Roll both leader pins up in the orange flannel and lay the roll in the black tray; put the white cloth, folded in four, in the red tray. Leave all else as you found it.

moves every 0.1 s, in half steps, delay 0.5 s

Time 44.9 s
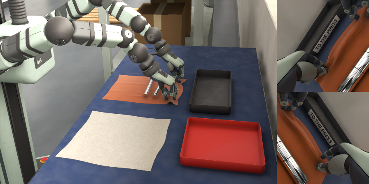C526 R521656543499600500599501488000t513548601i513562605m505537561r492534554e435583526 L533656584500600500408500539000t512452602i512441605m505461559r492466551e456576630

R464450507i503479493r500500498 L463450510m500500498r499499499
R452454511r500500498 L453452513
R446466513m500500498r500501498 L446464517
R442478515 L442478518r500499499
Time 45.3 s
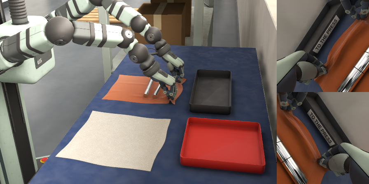C526 R520656544499600500599501488000t513549601i513560605m505539559r492534552e434582525 L532656585499600500408499539000t512452602i512441605m505460558r492466548e455574631

R438492515r500501499 L437492518
R438502515t502516490r500501499 L437502518
R441516513 L442516518
R450530512r500501499 L448528516
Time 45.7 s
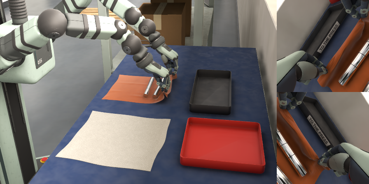C526 R512646545499600500599501488000t514550601i514560605m505540557r492534549e427573522 L524646587500600500408500539000t512452602i512441605m505460557r491465547e448563635

R461536510m500499498e503514486 L460536513
R471536507 L471536510
R483522504 L483524507
hold
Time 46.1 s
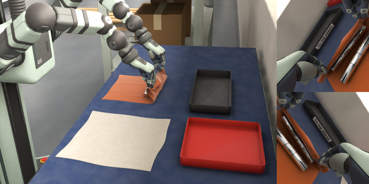C526 R499645549499600500599501488000t514550601i514560605m505540556r492535548e421569517 L511645591500600500408500539000t512452602i512441605m505460557r491464547e442556639

Rm500499498
hold
hold
R497500499t501516491 L498500501t504483491i504521494
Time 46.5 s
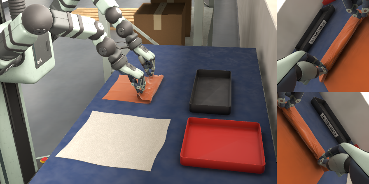C526 R492653551499600500599501488000t514549601i514560605m505539555r492536547e422571515 L503652593500600500408500539000t512452602i512441605m505460557r491464547e442556639

R496500501t500502498i500486496m500499501r500499502 L496500501t502497498i503514497m500501500r500501502
R494500502t499480503i499498499m500498504r500499504 L494500502t500519503i501502500m500502502r500501504
R492498503t499470503i499505500m500498507r500497506 L492498503t499534503i499494500m500503505r500503506
R482498505t499467502i499509501r500498506 L483496507t499530502i498490501m500502504r500501505
R472494509m500500504r500499505 L474492508t500522500i499492501r500500505
